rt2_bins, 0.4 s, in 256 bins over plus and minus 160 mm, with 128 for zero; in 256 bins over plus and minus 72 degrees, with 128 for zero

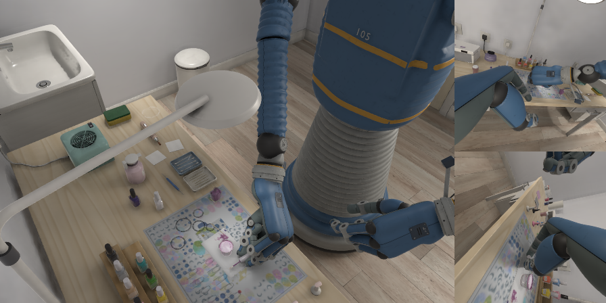R 821 265 31, 67 -6 -74, 7 100 -1, 0, tips 27 57 198, 30 91 200, 11 72 101, -18 68 90. L 572 371 124, 5 -77 -63, -100 -7 0, 26, tips 26 -38 198, 28 -112 199, 11 -70 119, -18 -64 106. Camera 1138 621 932, -40 -57 -72, -81 59 -1

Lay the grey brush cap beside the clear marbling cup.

0 129 128 126 128 128 128 254 128 128 128 128 128 128 128 128 128 128 128 128 128 128 128 128 128 128 212 128 128 128 128 128 128 128 128 128 128 128 128
